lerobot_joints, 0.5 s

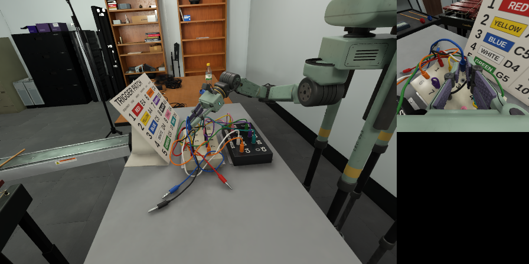R joints 72 69 -76 136 -101 53 6, 684 128 129, 52 71 -47, 81 -59 0, 13. Torso joints 599. Base. Camera 502 750 447, 22 -84 -49, -97 -22 -6
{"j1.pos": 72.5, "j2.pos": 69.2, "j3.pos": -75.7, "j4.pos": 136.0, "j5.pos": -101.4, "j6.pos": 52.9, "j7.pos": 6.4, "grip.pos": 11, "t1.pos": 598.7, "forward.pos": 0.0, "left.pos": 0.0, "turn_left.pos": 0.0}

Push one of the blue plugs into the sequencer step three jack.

{"j1.pos": 75.5, "j2.pos": 65.4, "j3.pos": -80.9, "j4.pos": 136.2, "j5.pos": -103.8, "j6.pos": 51.1, "j7.pos": 3.3, "grip.pos": 0, "t1.pos": 598.7, "forward.pos": -0.2, "left.pos": 0.1, "turn_left.pos": 0.0}
